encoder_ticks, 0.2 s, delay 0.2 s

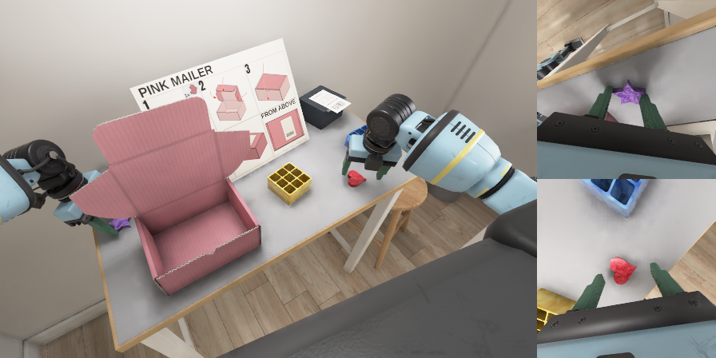R joints 53 53 -32 94 51 -91 53, 512 -435 841, 16 -9 -98, -52 -85 0, 80. L joints 99 21 -102 46 -66 72 83, 605 184 819, -15 -30 -94, 90 -43 0, 48. Torso joints 452. Base. Camera 159 -28 1364, 61 -24 -76, -37 -93 0
2656,2646,1682,3113,2627,1014,2652,80,3176,2287,883,2569,1302,2863,2994,48,452,0,0,2048

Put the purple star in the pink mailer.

2656,2647,1682,3113,2627,1014,2652,80,3183,2295,884,2582,1303,2867,3001,38,452,0,0,2048
